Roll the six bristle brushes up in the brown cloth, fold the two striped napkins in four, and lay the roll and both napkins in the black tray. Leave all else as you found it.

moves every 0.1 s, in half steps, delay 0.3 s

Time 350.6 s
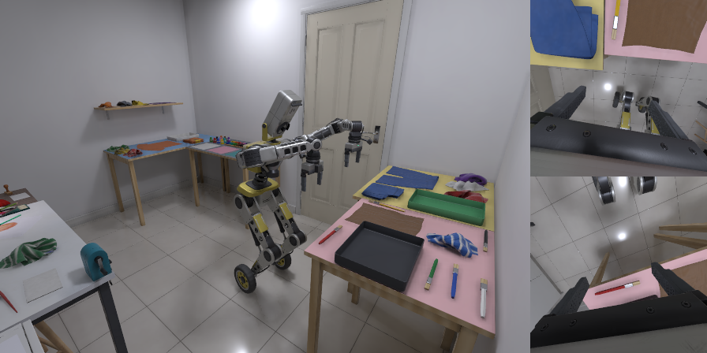C520 R557621542500600500574500567110e488576525 L626612605500600500426500433110e623568676

hold
B504500500
B513500500
B526500500
B539500500
B549500500
B556500500
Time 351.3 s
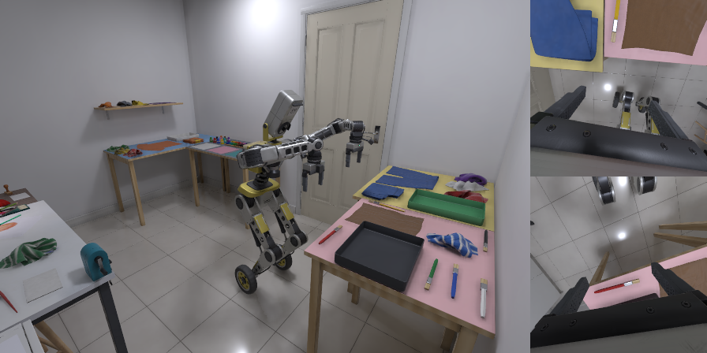C520 R561621538500600500574500567110e491576520 L630612601500600500426500433110e626568672

B560500500
B561500500
B560500500
B556500500
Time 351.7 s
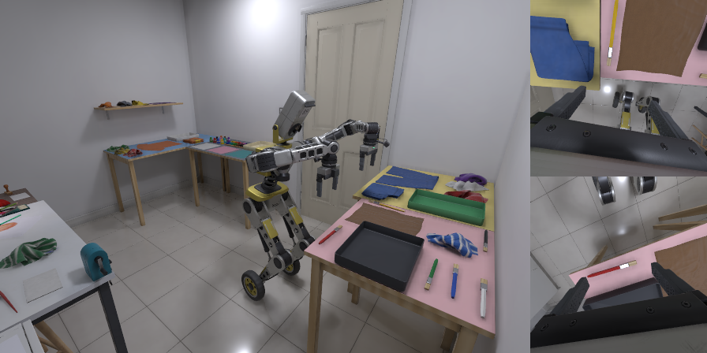C520 R577621520500600500574500567110e507576503 L646612583500600500426500433110e642568654

B549500500
B539500500
B528500500
B515500500
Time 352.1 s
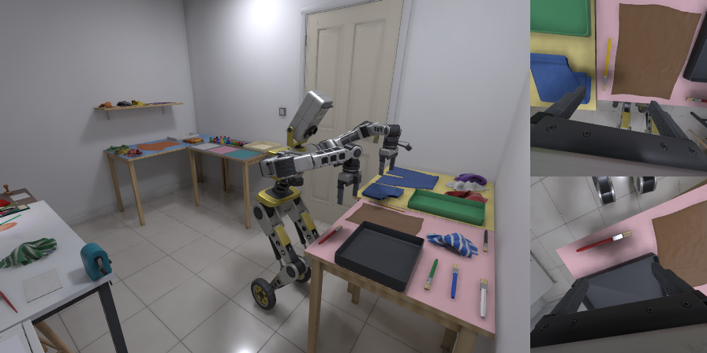C520 R594621501500600500574500567110e524576484 L663612564500600500426500433110e659568635

hold
hold
hold
hold
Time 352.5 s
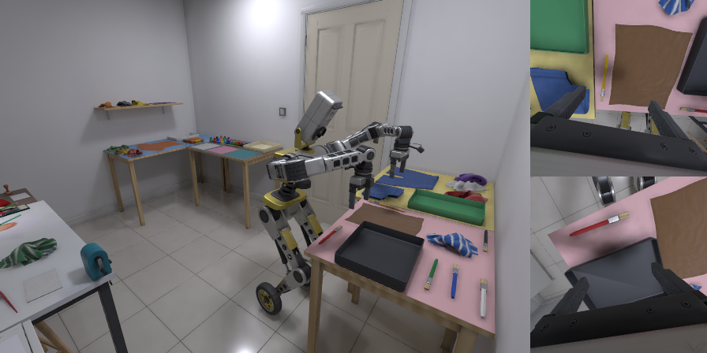C520 R599621495500600500574500567110e529576478 L668612558500600500426500433110e664568629

hold
hold
R494508503500514500494 L502512505500500500494
R486516508500528500488 L503522511500500500488
R485520510500532500500 L502526513500498500500
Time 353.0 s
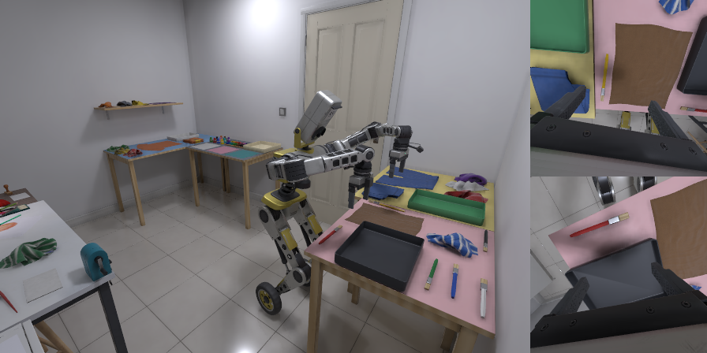C520 R599621495500600500574500567110e529576478 L668612558500600500426500433110e664568629

R485520510500532500494 L502526513500498500494
R485520510500532500500 L502526513
R485518510500532500495 L504524514500500500495
R485518510500532500500 L504526514
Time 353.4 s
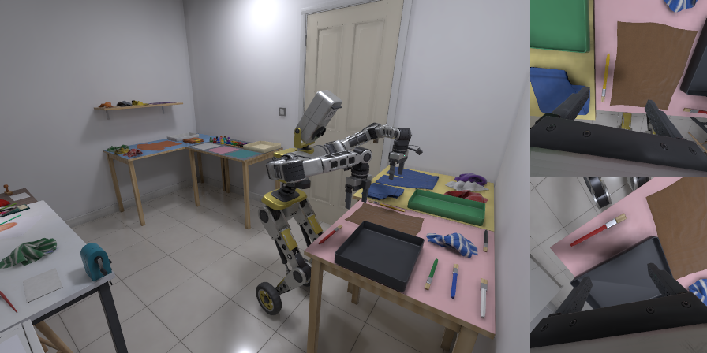C520 R596625497500600500586500551092e527577477 L668617560500600500426500433092e665571632

R486518508500532500494 L502526513500498500494
R486518508500532500500 L502526513
R485520510500532500494 L502524513500500500494
R485520510500532500500e487496499 L502524513500500500500
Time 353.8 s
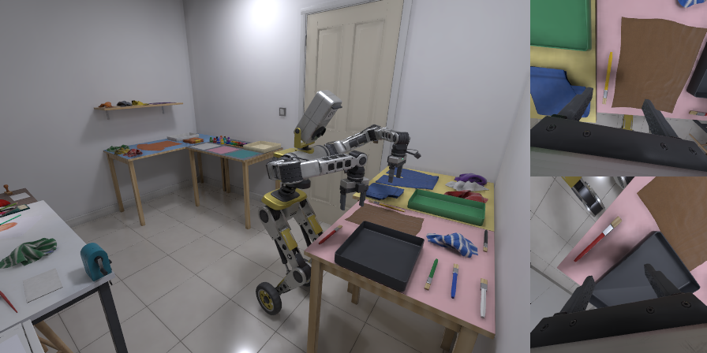C520 R593629499500600500596500528081e524578477 L669622563500600500426500432081e666574636

R485518510500532500494 L505526512500498500494
R485516510500532500500 L504526514
R483518509502532501494 L502526513500498500494
R483520509502532501500 L502526513
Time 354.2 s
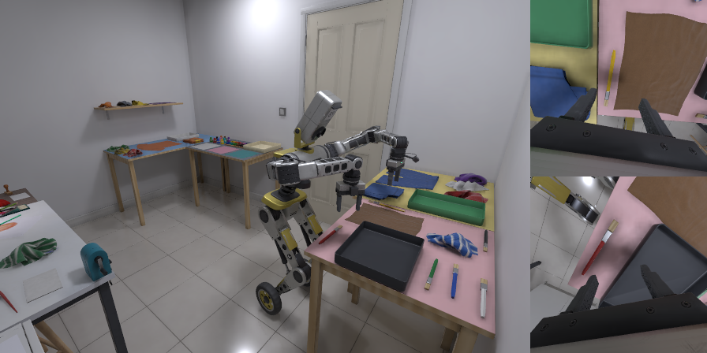C520 R589633501500600500600500503069e521578476 L669628566500600500427500432069e666577638

R485520510500532500494 L502526513500500500494e499506511
R485518510500532500500 L504524514
R485518510500532500495 L504524514500498500495
R486520508500532500500 L502526513
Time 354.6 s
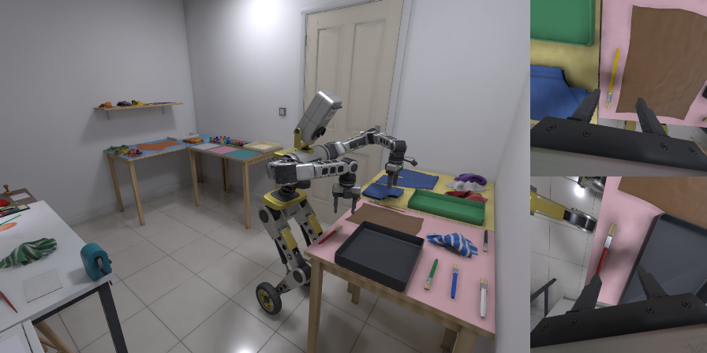C520 R586637503500600500598500478057e519580476 L670634569500600500428500431057e666579641

R486518508500532500494 L502526513500500500494
R485518510500532500500 L502526513500500500500
R485518510500532500494 L502526513500498500494
R485520510500532500500 L503524511
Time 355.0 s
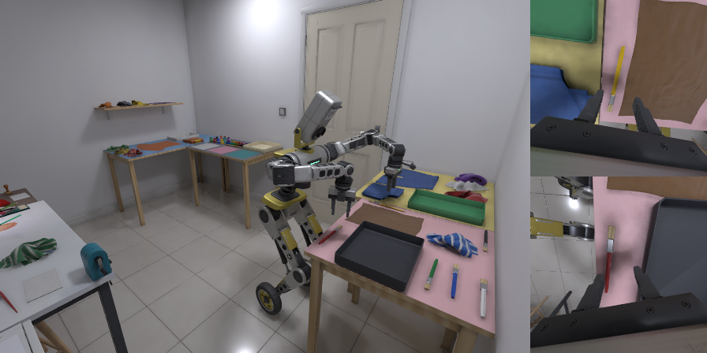C520 R583641505500600500589500455046e517581475 L671639572500600500428500430046e666582644

R486518508500528500500 L503522511
R491510504500518500500 L502514508
hold
R500500500
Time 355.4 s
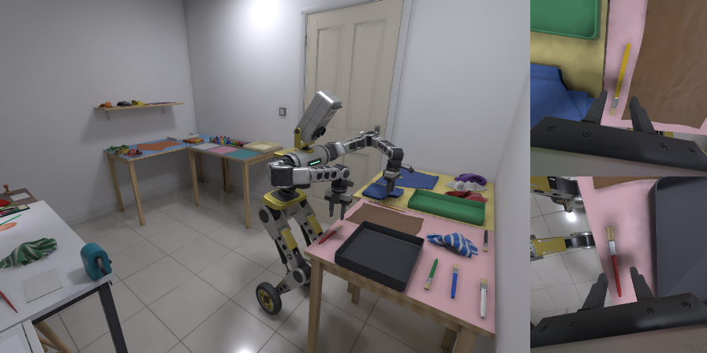C520 R579646508500600500576500435040e515582475 L671645574500600500429500430040e666585647

hold
R500506500500500500497 L498506499500500500497
R493532496e497508498 L492532502
R489556491500498500500 L485558503
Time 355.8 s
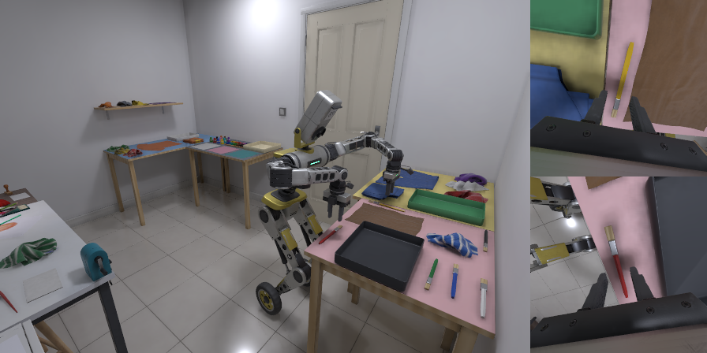C520 R579646508500600500572500431040e515582475 L671646575500600500429500430040e666585647

R491560492 L486562501500498500500
R492556493 L490554501
R497546498 L495544502
R498536499 L498534499
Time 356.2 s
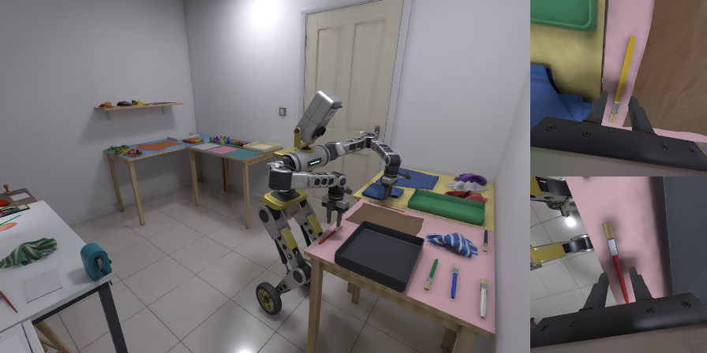C520 R577656507500600500573500431037e514586474 L669656575500600500429500429037e666588646

R500526500 L500528500
R500520500 L500522500
R500512500 L500512500
hold
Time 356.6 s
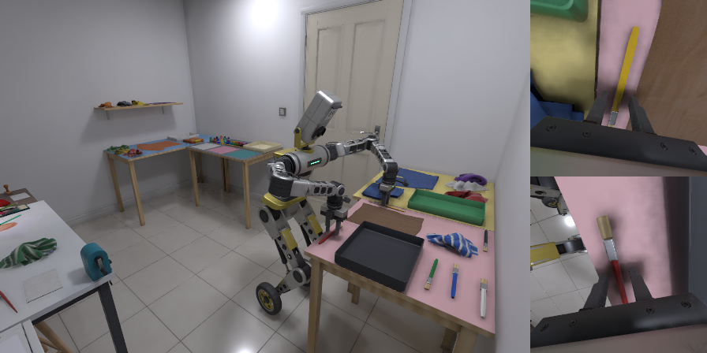C520 R576665506500600500573500431037e515591474 L668665576500600500429500429037e667590645

hold
hold
R500500500500500500496 L500502500500500500496
hold
L499500502500500500496
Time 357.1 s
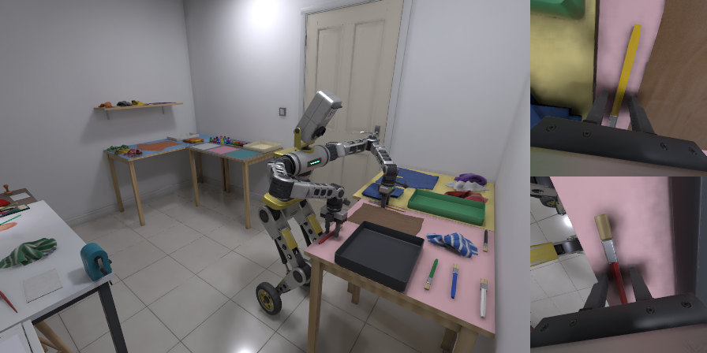C520 R576666506500600500573500431037e515592473 L668666576500600500429500429037e667590645

hold
L500500500500500500496
R500500500500500500496
L500500500500500500496
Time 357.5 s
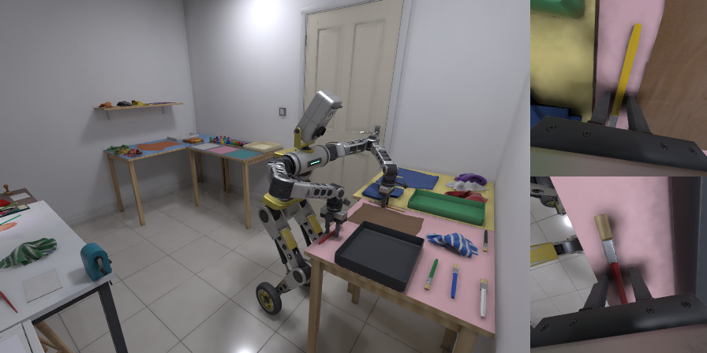C520 R576666506500600500573500431033e515592473 L668666576500600499429500429029e667590645

R500500500500500500496
L500500500500500500496
R500500500500500500496
L502500501500500500496
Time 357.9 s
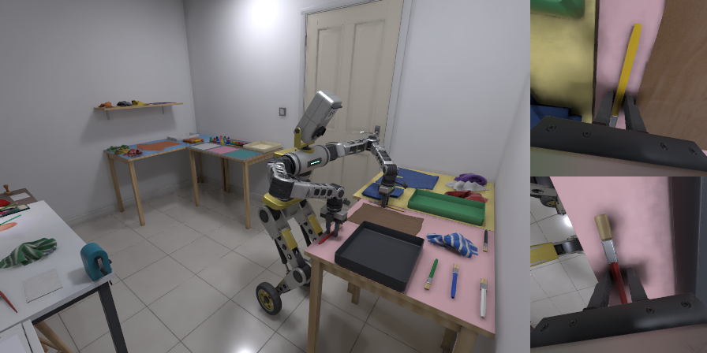C520 R576666506500600500573500431025e515592473 L668666576500600499429500429021e667590645

R500500500500500500496
L500500500500500500496
R500500500500500500496
hold
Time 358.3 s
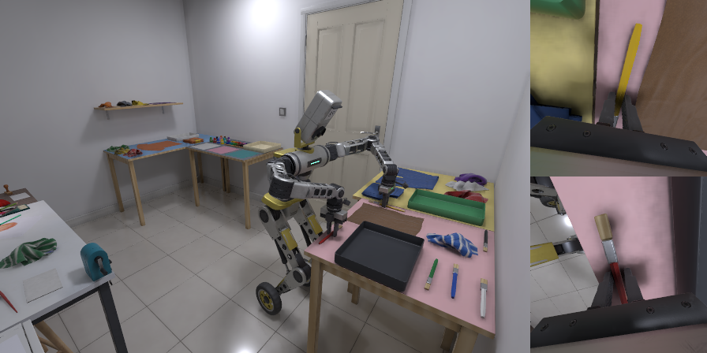C520 R576666506500600500573500431017e515592473 L668666576500600499429500429013e667590645

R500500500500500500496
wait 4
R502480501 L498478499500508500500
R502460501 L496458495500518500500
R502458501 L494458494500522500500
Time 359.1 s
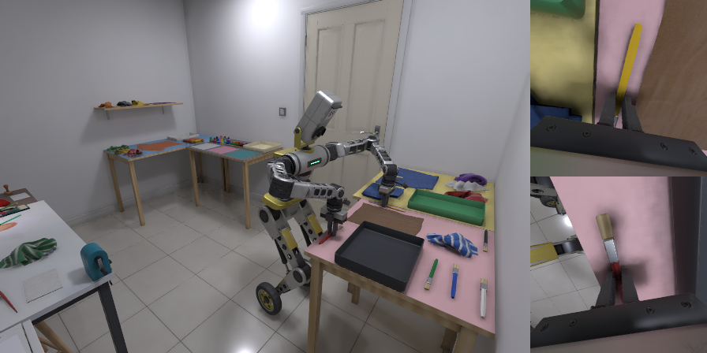C520 R576666506500600500573500431013e515592473 L668666576500600499429500429013e667590645

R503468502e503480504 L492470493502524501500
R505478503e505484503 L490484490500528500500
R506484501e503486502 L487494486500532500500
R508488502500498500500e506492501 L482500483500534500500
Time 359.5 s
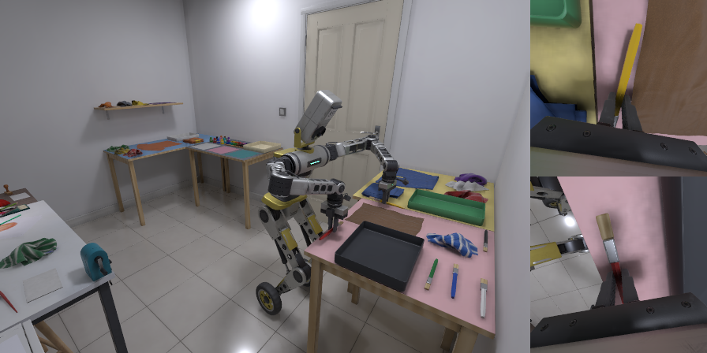C520 R577659507500600500573500431013e515587474 L667659575500600500421500439013e667589645

R509490505 L479502481500536500500
R510492506 L474500476500536500500
R513490505 L473500471500534500500
R515490506500498500500 L472500468500534500500
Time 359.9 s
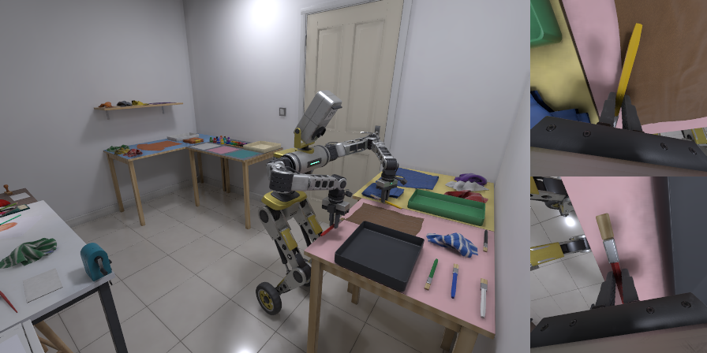C520 R578656507500600500573500432013e516586474 L664658572500600500408500461013e668588642

R515492506 L469500469500536500500
R517494507 L468500468500536500500
R517494507 L468500468500534500500
R516494509500498500500 L469500469499534502500
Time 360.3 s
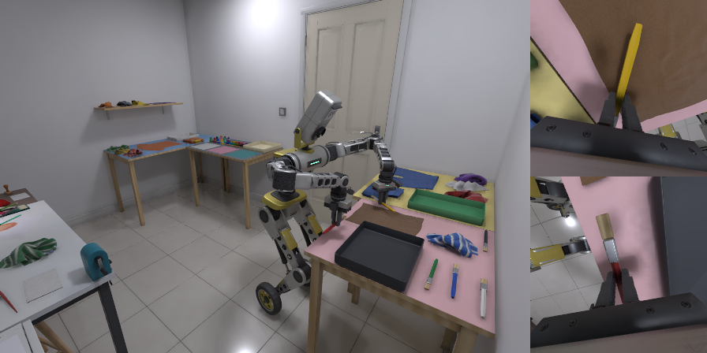C520 R581653509500600500574500433013e520584475 L658658565500600500401500487013e669586633

R518496508 L470500467499536502500e500488459
R518496508500498500500 L472500468498536499500
R517496507 L475500472498534499500
R517498507 L476500477500534500500
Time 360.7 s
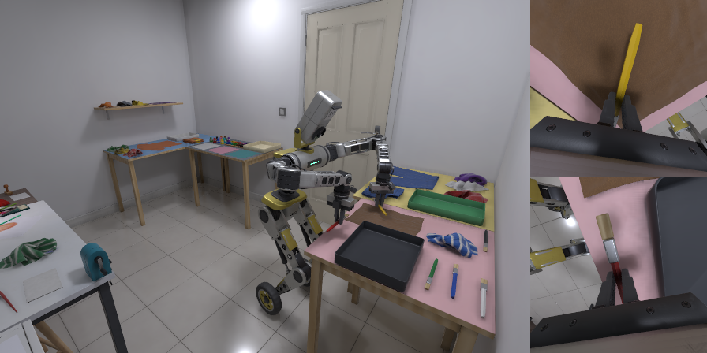C520 R585652510500600500574500433013e524584475 L651658558500600500401500514013e670584624

R517498507500498500500 L480498479500534500500
R515498506 L484500484500534500500
R515500506 L488502489500534500500
R515500506 L493504492500524500500
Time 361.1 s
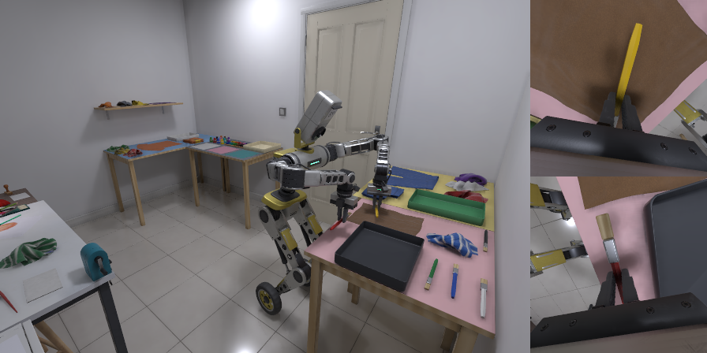C520 R589652512499600500575500434013e528583476 L645658552500600500409500540013e670584617

R513500505 L497510494500514500500
R512500502 L496518495500510500500
R514500503 L497526496500508500500
R514500503 L499530497500508500500
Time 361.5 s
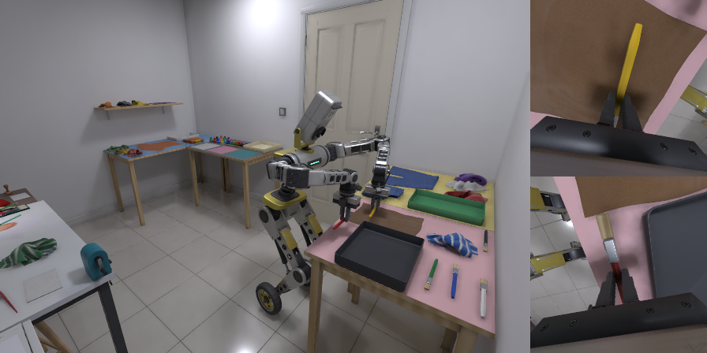C520 R592651513499600500576500434013e532584477 L643658550500600500419500559013e669584614

R512500502 L498528499500508500500
L498516499
Le499496497
hold
